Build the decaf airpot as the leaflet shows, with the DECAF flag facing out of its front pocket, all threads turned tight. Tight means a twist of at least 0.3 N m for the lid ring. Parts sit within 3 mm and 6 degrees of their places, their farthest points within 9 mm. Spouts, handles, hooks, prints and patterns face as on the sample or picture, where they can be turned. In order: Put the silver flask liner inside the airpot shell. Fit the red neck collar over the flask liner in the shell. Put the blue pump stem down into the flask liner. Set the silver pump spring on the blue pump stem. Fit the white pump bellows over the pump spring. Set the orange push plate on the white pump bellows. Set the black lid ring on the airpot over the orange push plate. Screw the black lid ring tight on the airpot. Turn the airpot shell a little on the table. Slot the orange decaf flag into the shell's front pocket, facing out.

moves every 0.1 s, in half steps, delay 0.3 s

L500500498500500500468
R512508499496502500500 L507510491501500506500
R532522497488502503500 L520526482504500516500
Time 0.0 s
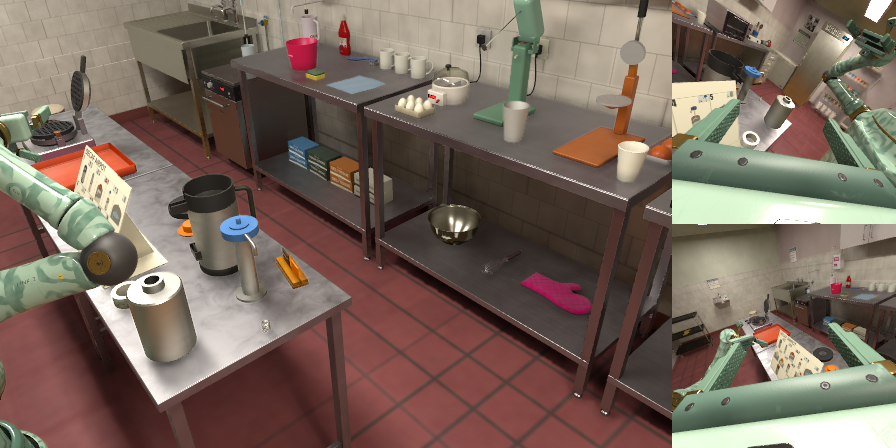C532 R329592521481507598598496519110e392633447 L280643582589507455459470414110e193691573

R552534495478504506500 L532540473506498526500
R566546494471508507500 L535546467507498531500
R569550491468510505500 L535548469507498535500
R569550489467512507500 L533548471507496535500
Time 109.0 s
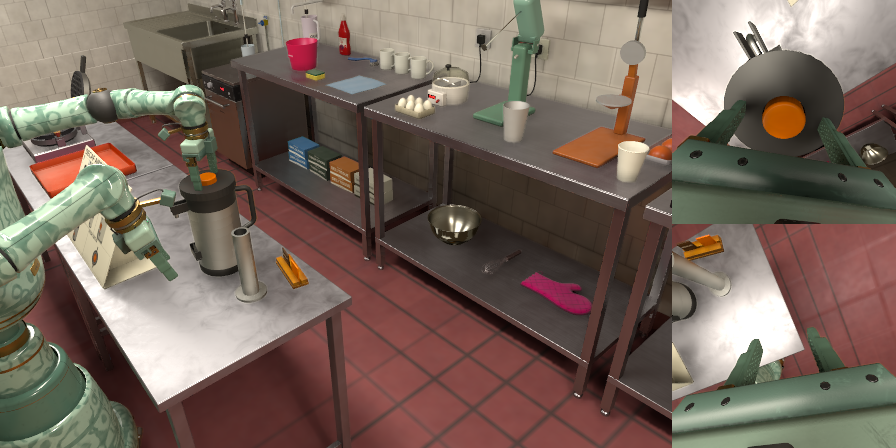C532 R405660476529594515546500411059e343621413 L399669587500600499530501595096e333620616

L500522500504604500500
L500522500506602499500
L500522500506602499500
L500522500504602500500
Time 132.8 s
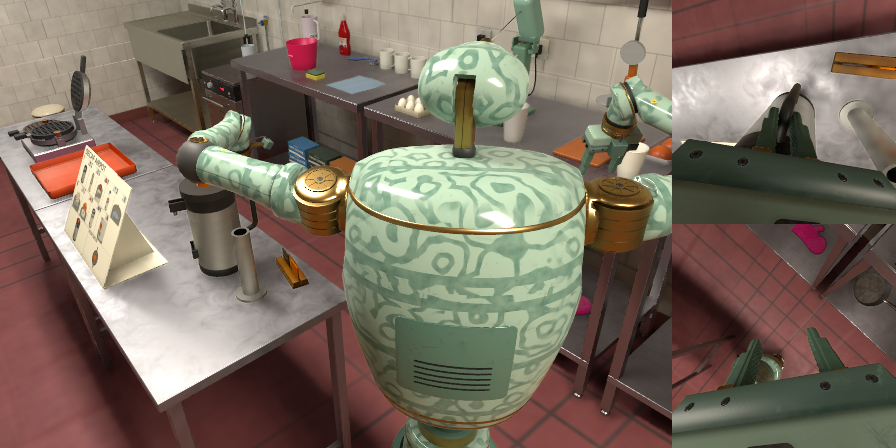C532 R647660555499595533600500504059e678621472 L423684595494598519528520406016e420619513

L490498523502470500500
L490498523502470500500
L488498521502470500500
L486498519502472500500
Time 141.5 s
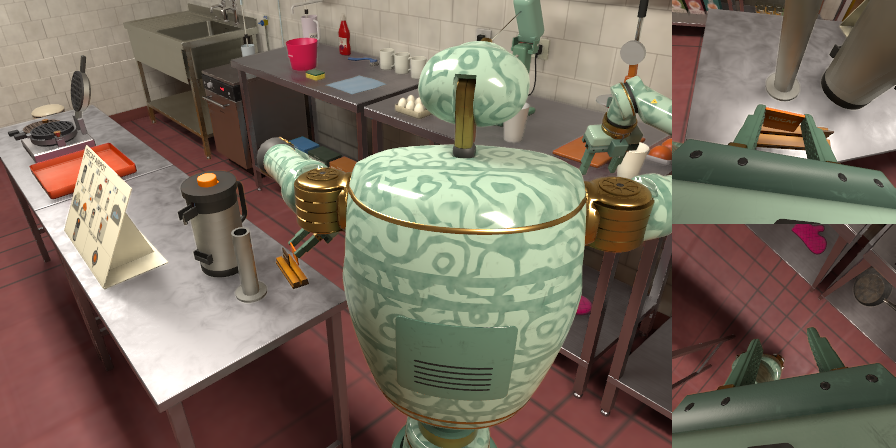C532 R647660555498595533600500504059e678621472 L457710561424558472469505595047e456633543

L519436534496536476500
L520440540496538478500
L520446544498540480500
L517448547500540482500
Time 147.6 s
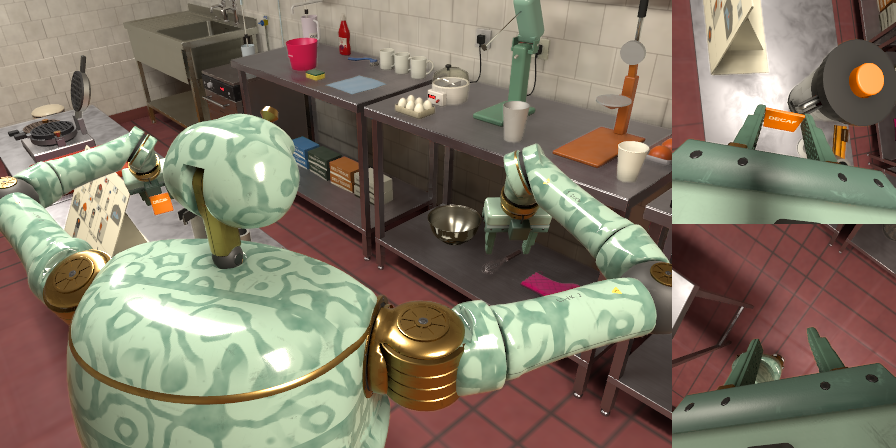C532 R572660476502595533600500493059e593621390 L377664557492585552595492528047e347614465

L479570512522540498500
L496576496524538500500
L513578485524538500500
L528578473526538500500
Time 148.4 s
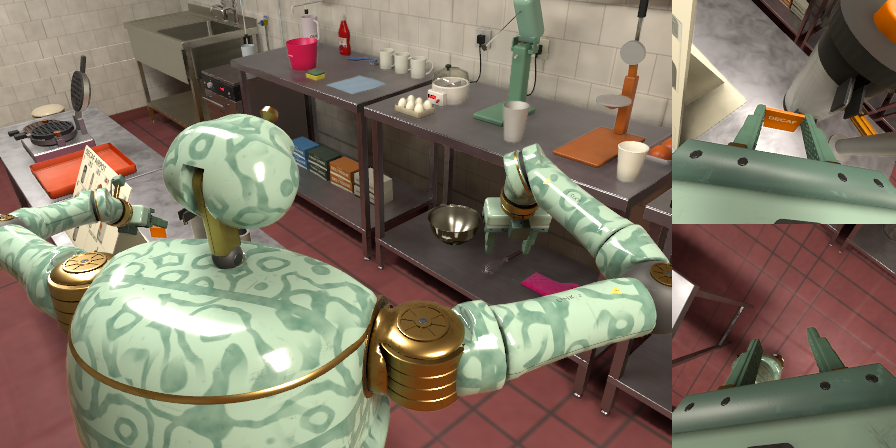C532 R572660476502595533600500493059e593621390 L369690564532565569594490466047e341630459

L532534475514514501500
L521518484508508499500
L507506493504504500500
hold
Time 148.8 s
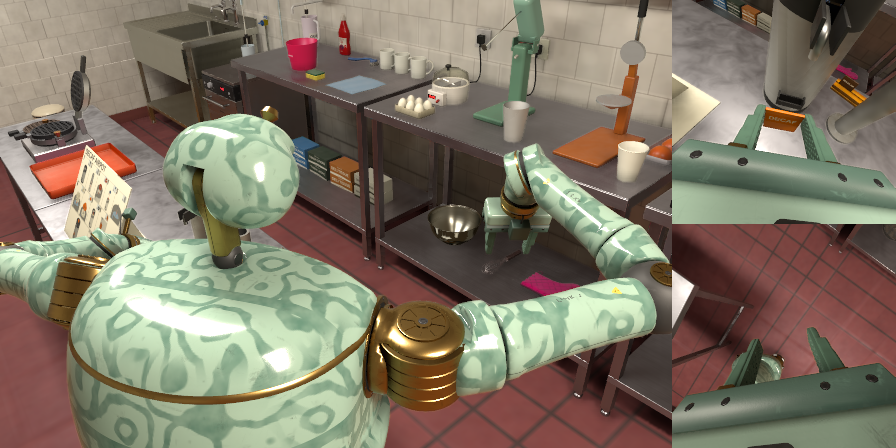C532 R572660476502595533600500493059e593621390 L378703556546553571585498447047e339641454

hold
L512500519
L524500542500500498500
L534498557500498496500
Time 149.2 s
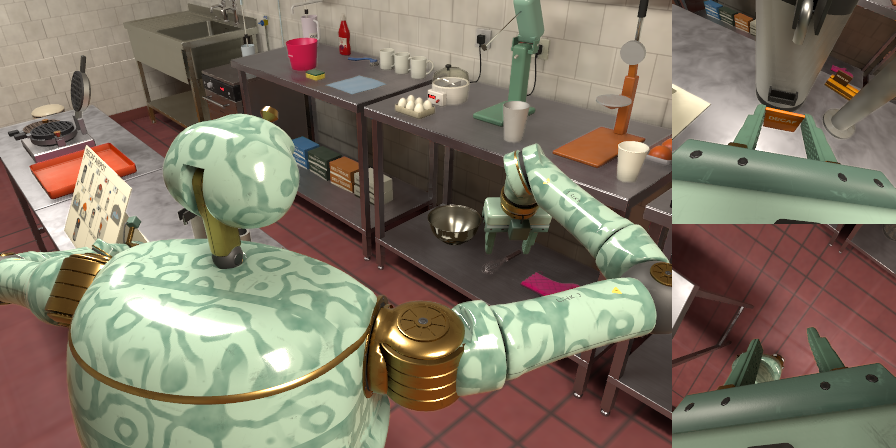C532 R572660476502595533600500493059e593621390 L380705554549550572583500444047e339644452

L534498561500498496500
L531498553
L524500542
L512500523500500498500
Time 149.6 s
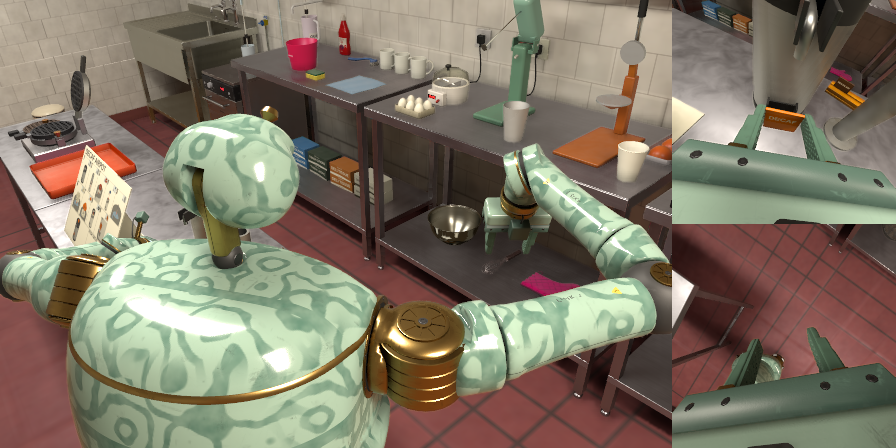C532 R572660476502595533600500493059e593621390 L385706562550549571583498444047e345647458

hold
hold
hold
L500498498
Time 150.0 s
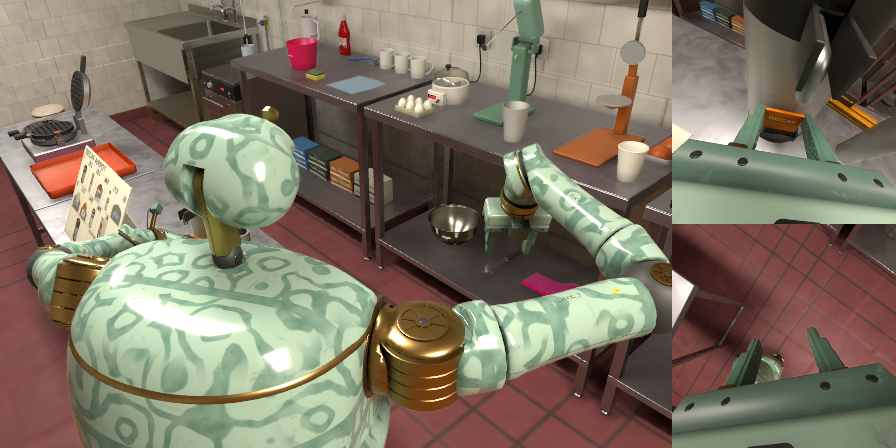C532 R572660476502595533600500493059e593621390 L390706571550549571583497444047e354650466

L504498498500498502500
L508500497
hold
L504502498
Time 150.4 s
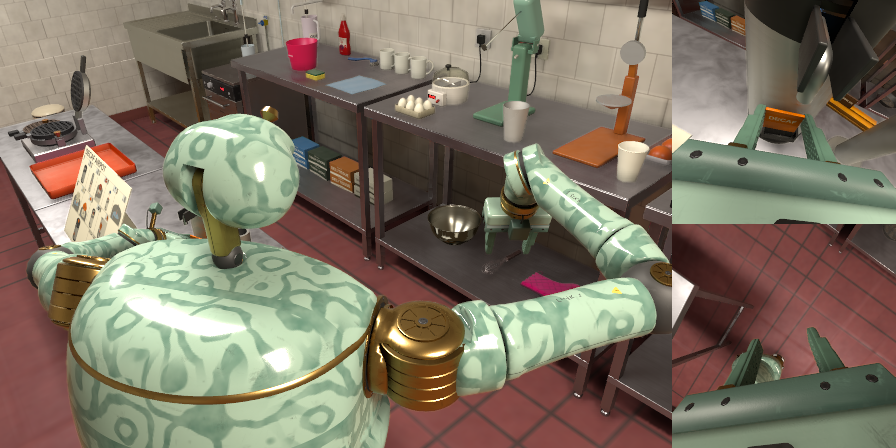C532 R572660476502595533600500493059e593621390 L390706571551548571583497444047e354650466

L502506498
L500508498
L498510500
L500510500
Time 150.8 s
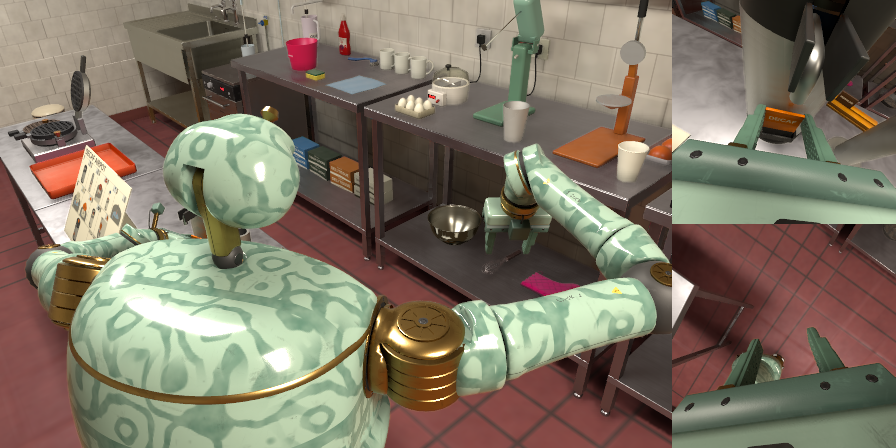C532 R572660476502595533600500493059e593621390 L391706571549549572583498445047e353650466

L500510500
L500510500
L502510502
L502510500
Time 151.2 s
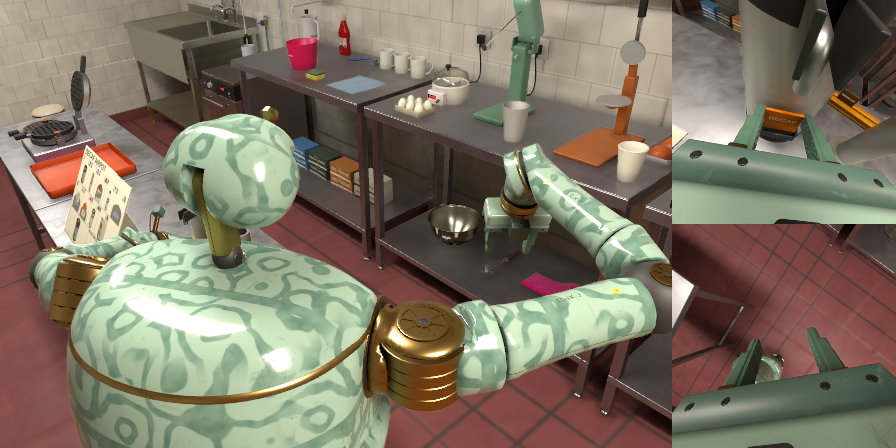C532 R572660476502595533600500493059e593621390 L391708571550549572583497444047e355651466

L500510500
L498510500
L500510498
L500510498
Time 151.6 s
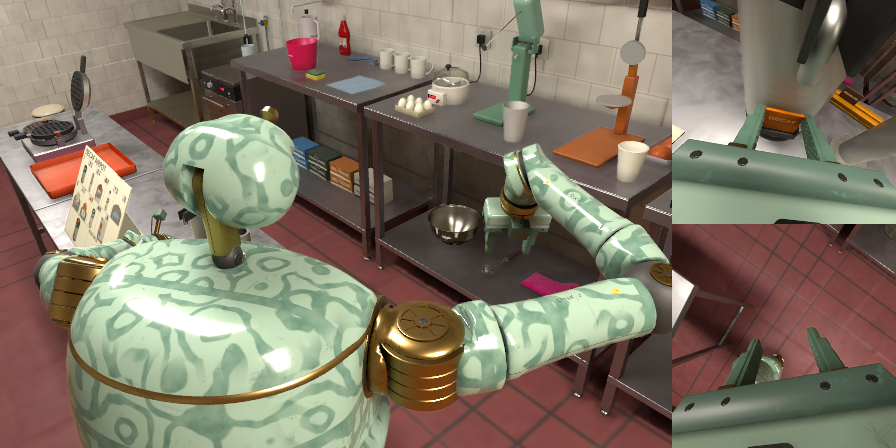C532 R572660476502595533600500493059e593621390 L391711571550549572583497444047e356653466

L500510500
L500510500
L500498500
hold
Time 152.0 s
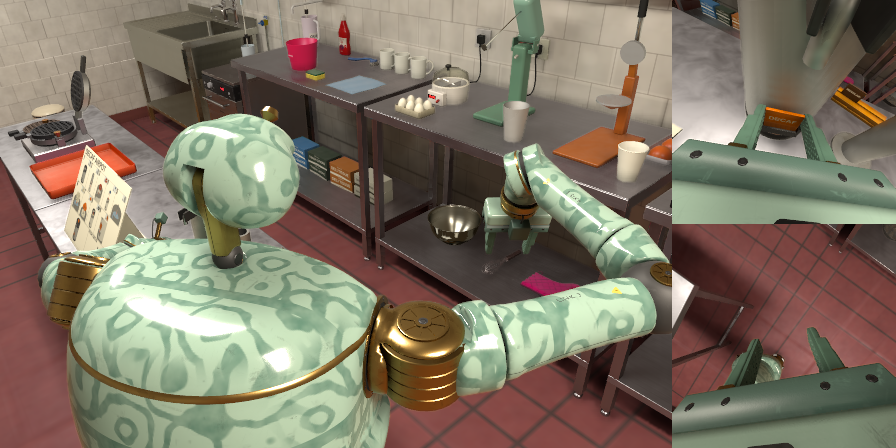C532 R572660476502595533600500493059e593621390 L391713571550549572583497444047e357655466

hold
hold
hold
L500500498
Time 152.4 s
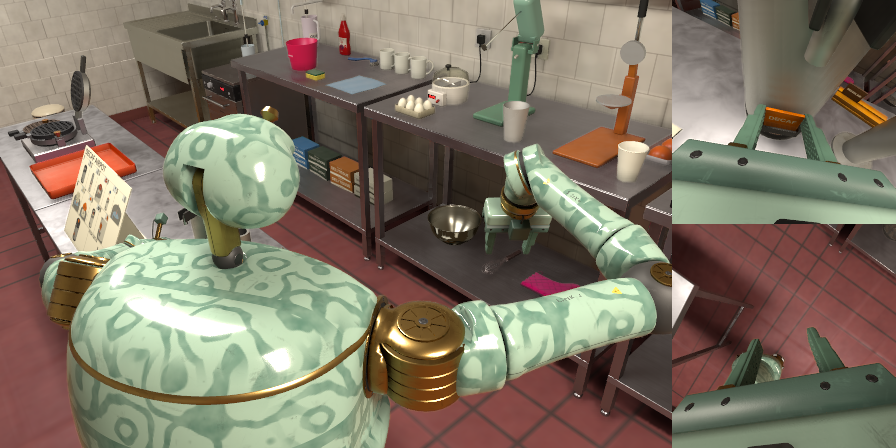C532 R572660476502595533600500493059e593621390 L391713571550549572583497444047e358655466

L500500498500500500515
hold
hold
L493494489
L481488474500500500523
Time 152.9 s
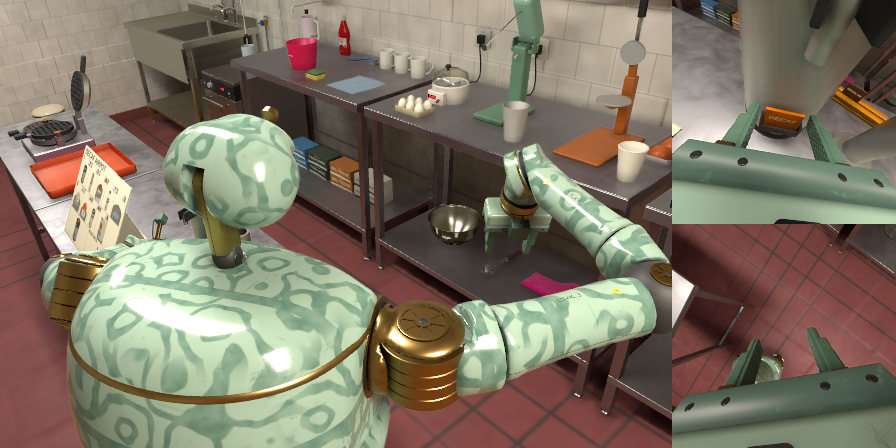C532 R572660476502595533600500493059e593621390 L391714571549549572583497445062e358655466

L470480457
L463470447
L463462445
L467458449
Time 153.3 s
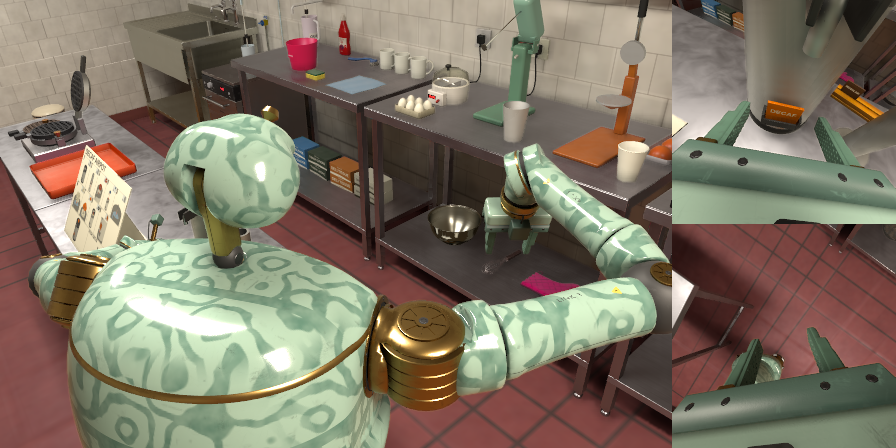C532 R572660476502595533600500493059e593621390 L389712567549549572583498445085e354654464

L474462460
L483472471
L490484483
hold
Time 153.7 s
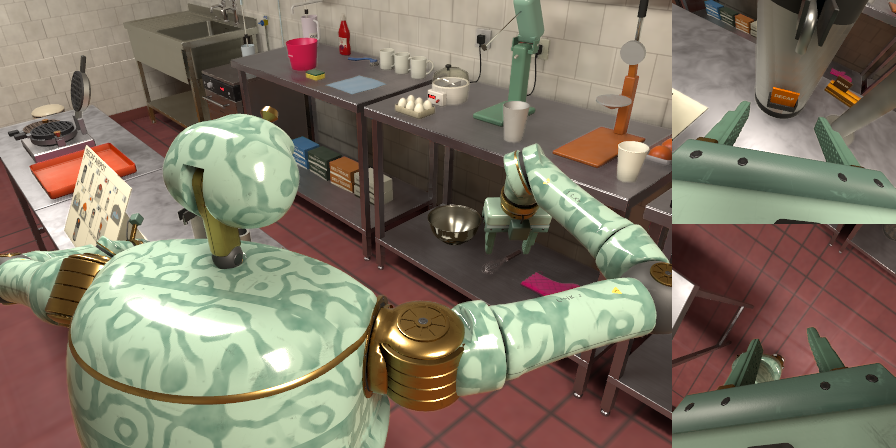C532 R572660476502595533600500493059e593621390 L381704556549549572583498445085e341646454

hold
hold
hold
hold
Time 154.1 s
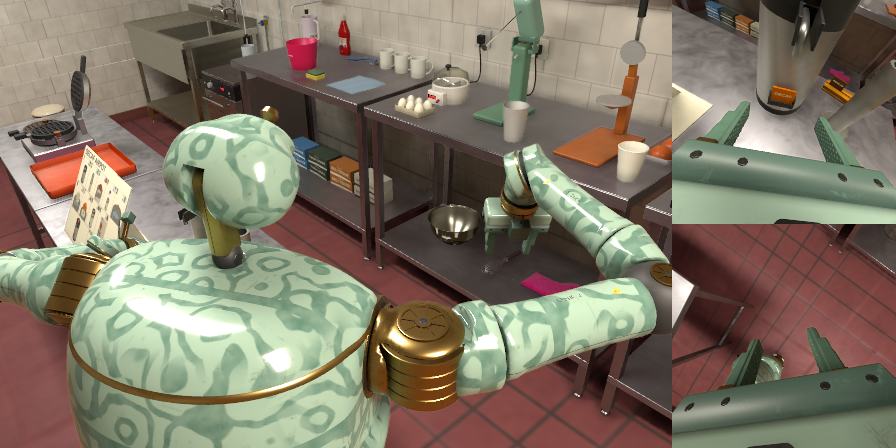C532 R572660476502595533600500493059e593621390 L379701553549549572583497445085e337641450

hold
hold
hold
hold
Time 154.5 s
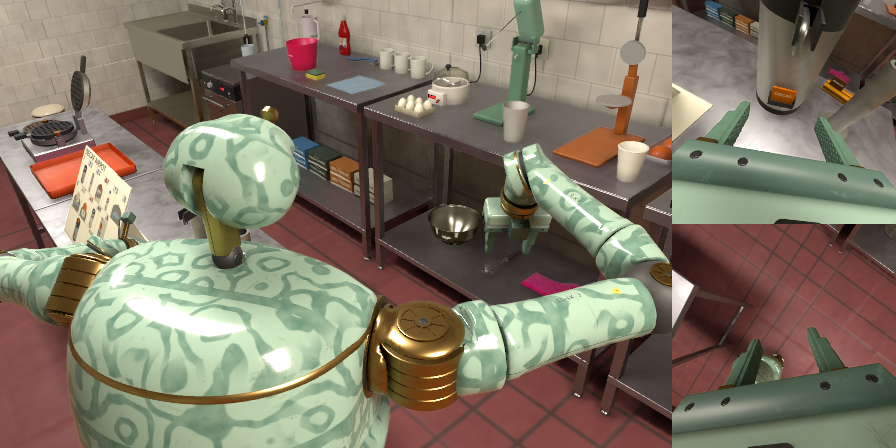C532 R572660476502595533600500493059e593621390 L379701553549549572583497445085e337642450

hold
hold
hold
hold
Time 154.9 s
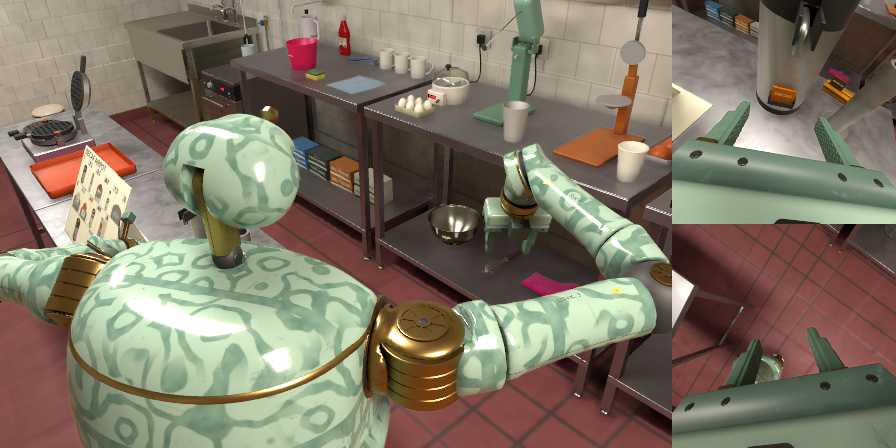C532 R572660476502595533600500493059e593621390 L379701553549549572583497445085e337642450

done
